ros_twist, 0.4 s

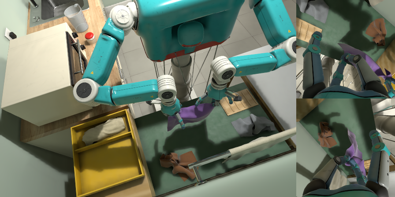R 375 -180 1015, 12 5 -99, -35 94 1, 0, tips 0 7 120, 75 0 121, 0 20 120, -75 0 121. L 377 16 1012, 18 -5 -98, 95 -24 18, 0, tips 0 4 124, 75 0 122, 0 -4 127, -75 0 122. Base. Camera 670 -264 1773, -48 0 -88, 25 96 -14

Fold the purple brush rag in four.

right_twist: {linear: {x: 0.016, y: 0.004, z: 0.000}, angular: {x: 0.02, y: 0.09, z: -0.68}}
right_gripper: {position: 0.000}
right_thumb: {thumb_x: 0.000, thumb_y: 0.000, thumb_z: 0.000}
right_index: {index_x: 0.000, index_y: 0.000, index_z: 0.000}
right_middle: {middle_x: 0.000, middle_y: 0.000, middle_z: 0.000}
right_ring: {ring_x: 0.000, ring_y: 0.000, ring_z: 0.000}
left_twist: {linear: {x: 0.015, y: 0.002, z: 0.000}, angular: {x: 0.01, y: 0.06, z: 0.08}}
left_gripper: {position: 0.000}
left_thumb: {thumb_x: 0.000, thumb_y: 0.000, thumb_z: 0.000}
left_index: {index_x: 0.000, index_y: 0.000, index_z: 0.000}
left_middle: {middle_x: 0.000, middle_y: 0.000, middle_z: 0.000}
left_ring: {ring_x: 0.000, ring_y: 0.000, ring_z: 0.000}
cmd_vel: {linear: {x: 0.000, y: 0.000}, angular: {z: 0.000}}
